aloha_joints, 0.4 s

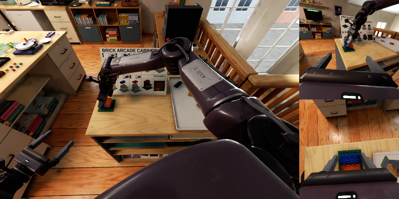R joints 92 16 -115 66 -41 13 -92, 645 -6 57, 24 39 -89, 86 -51 1, 74. L joints 71 87 -118 118 21 22 -118, 462 200 130, 60 -78 -19, -79 -61 0, 110. Torso joints 765. Base. Head -31 51. Camera 121 -36 610, 54 -32 -78, -51 -86 0
[1.247, 1.518, -2.062, 2.057, 0.365, 0.392, -2.063, 1.00, 1.609, 0.283, -2.000, 1.154, -0.715, 0.231, -1.606, 0.67, 0.765, 0.000, 0.000, 0.000, -0.534, 0.892]

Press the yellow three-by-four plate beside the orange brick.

[1.246, 1.518, -2.062, 2.057, 0.366, 0.392, -2.064, 1.00, 1.646, 0.301, -1.985, 1.187, -0.745, 0.236, -1.591, 0.67, 0.765, 0.000, 0.000, 0.000, -0.532, 0.892]
